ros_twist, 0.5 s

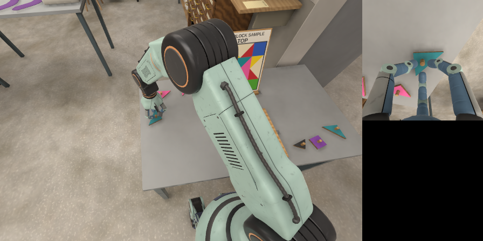R 484 267 44, 0 0 -100, 17 99 0, 25, tips 0 -21 146, 18 10 147, -18 10 146. Base. Head -8 60. Camera 38 201 722, 49 -7 -87, -14 -99 0

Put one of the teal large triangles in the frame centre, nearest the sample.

twist: {linear: {x: -0.001, y: 0.001, z: -0.034}, angular: {x: 0.00, y: 0.00, z: 0.00}}
gripper: {position: 0.010}
thumb: {thumb_x: 0.000, thumb_y: 0.013, thumb_z: 0.000}
index: {index_x: -0.011, index_y: -0.006, index_z: 0.000}
middle: {middle_x: 0.011, middle_y: -0.006, middle_z: 0.000}
cmd_vel: {linear: {x: 0.000, y: 0.000}, angular: {z: 0.000}}
head: {pan: 0.00, tilt: 0.00}
